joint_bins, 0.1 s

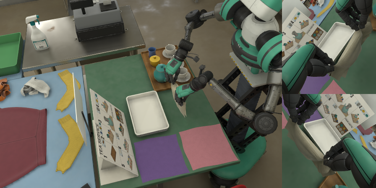R joints 46 47 -60 123 38 -72 43, 428 -73 167, -2 1 -100, 91 41 -1, 0, tips 16 41 125, 22 53 126, 4 50 126, -13 47 122, -28 49 109. L joints 31 40 -44 125 31 -79 33, 425 80 169, 0 1 -100, -91 41 0, 0, tips 15 -41 125, 23 -52 126, 3 -50 125, -13 -47 122, -28 -49 110. Torso joints 344. Base. Camera 778 996 1282, -10 -67 -73, -97 22 -7

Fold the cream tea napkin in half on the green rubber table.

130 126 129 123 131 128 125 0 128 128 128 128 128 128 128 128 128 128 128 128 128 128 128 132 126 129 124 130 127 125 0 128 128 128 128 128 128 128 128 128 128 128 128 128 128 128 128 128 128 128
